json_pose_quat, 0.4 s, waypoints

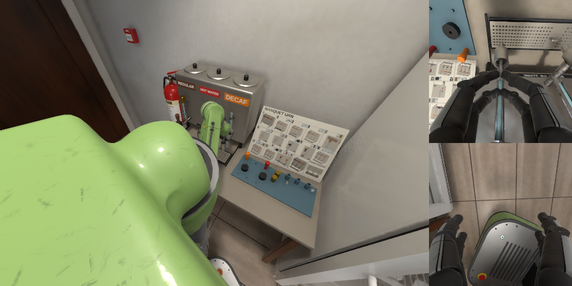R 224 -234 436, -3 -15 -99, -89 -45 9, 126, tips 18 -74 147, 18 74 147, -18 74 147, -18 -74 147. L 439 552 941, 45 22 -87, -46 89 -1, 2, tips 19 8 147, 18 -9 147, -18 -6 146, -18 6 146. Base. Head 58 46. Camera 74 70 1501, 37 59 -72, 85 -53 0
{"right": {"position": [0.224, -0.234, 0.436], "rotation": [0.071, 0.851, -0.520, 0.027], "gripper": 0.126, "thumb": [0.018, -0.074, 0.147], "index": [0.018, 0.074, 0.147], "middle": [-0.018, 0.074, 0.147], "ring": [-0.018, -0.074, 0.147]}, "left": {"position": [0.439, 0.552, 0.941], "rotation": [0.251, -0.229, 0.939, 0.055], "gripper": 0.002, "thumb": [0.019, 0.008, 0.147], "index": [0.018, -0.009, 0.147], "middle": [-0.018, -0.006, 0.146], "ring": [-0.018, 0.006, 0.146]}, "base": [0.000, 0.000, 0.000], "head": [1.017, 0.797]}

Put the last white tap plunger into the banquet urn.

{"right": {"rotation": [0.070, 0.851, -0.520, 0.027]}, "left": {"position": [0.439, 0.552, 0.933], "rotation": [0.252, -0.230, 0.938, 0.056], "gripper": 0.000, "thumb": [0.019, 0.002, 0.144], "index": [0.022, -0.001, 0.144], "middle": [-0.018, -0.001, 0.144], "ring": [-0.018, 0.001, 0.144]}}
